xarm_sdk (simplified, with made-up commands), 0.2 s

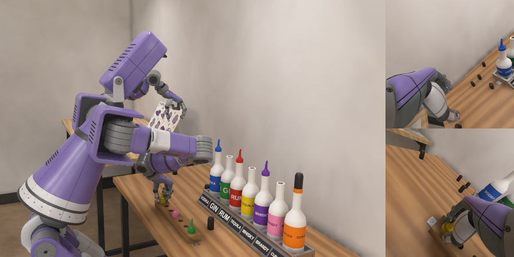R 330 103 43, 0 0 -100, 96 27 0, 22, tips 15 26 124, 25 62 126, 6 63 125, -10 41 61. L 495 349 368, 0 0 -100, -98 17 0, 52, tips 15 -13 124, 24 -80 126, 6 -81 126, -10 -40 66. Base. Camera -205 -1298 703, 43 88 -22, 90 -43 2
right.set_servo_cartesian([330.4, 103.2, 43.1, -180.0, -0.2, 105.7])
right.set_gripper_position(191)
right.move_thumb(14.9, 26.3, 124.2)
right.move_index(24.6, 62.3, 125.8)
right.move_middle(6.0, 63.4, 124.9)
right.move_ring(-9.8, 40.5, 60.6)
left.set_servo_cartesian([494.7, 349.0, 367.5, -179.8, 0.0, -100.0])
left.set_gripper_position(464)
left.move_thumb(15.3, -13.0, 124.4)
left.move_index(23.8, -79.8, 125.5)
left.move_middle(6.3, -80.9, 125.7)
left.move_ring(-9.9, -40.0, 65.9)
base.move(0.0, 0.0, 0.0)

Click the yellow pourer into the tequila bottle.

right.set_servo_cartesian([330.4, 103.2, 49.1, -179.9, -0.2, 105.7])
right.set_gripper_position(58)
right.move_thumb(17.0, 44.3, 119.2)
right.move_index(22.3, 50.4, 121.9)
right.move_middle(6.3, 55.3, 121.8)
right.move_ring(-9.8, 40.5, 58.4)
left.set_servo_cartesian([498.7, 347.0, 361.5, -179.7, -0.1, -100.1])
left.set_gripper_position(468)
left.move_thumb(14.9, -13.1, 124.4)
left.move_index(23.8, -80.0, 125.5)
left.move_middle(6.2, -80.9, 125.6)
left.move_ring(-10.0, -40.6, 65.3)
